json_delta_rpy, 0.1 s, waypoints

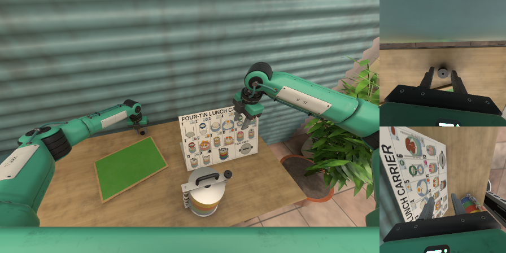R 547 -214 282, 0 0 -100, -93 -38 0, 43. L 711 305 19, 0 0 -100, 7 -100 0, 44. Base. Head 0 48. Camera 136 0 717, 67 0 -75, 0 -100 0

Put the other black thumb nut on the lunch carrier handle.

{"right": {"position": {"x": 0.1, "y": 0.1, "z": -0.1}}, "left": {"position": {"x": -0.4, "y": 0.0, "z": 0.7}, "rotation": {"roll": 0.0, "pitch": -0.7, "yaw": 0.0}, "grip": 0.11}, "base": {"forward": 0.1, "left": 0.2, "turn_left": 0.0}, "head": {"pan": -0.6, "tilt": -0.2}}
